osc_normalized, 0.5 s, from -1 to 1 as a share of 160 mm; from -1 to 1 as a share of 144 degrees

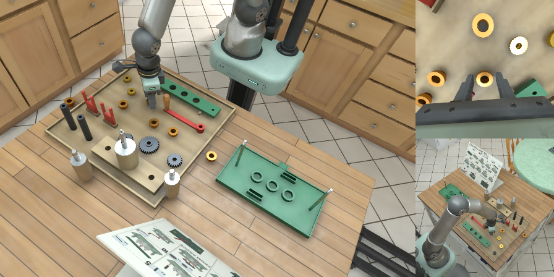R 450 -116 29, 0 -1 -100, -64 -77 0, 43. Base. Camera 924 331 718, -54 -25 -81, -54 84 10

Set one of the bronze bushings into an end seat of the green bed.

[0.000, 0.000, 0.000, 0.000, 0.000, 0.000, 0.99, 0.000, 0.000, 0.000]
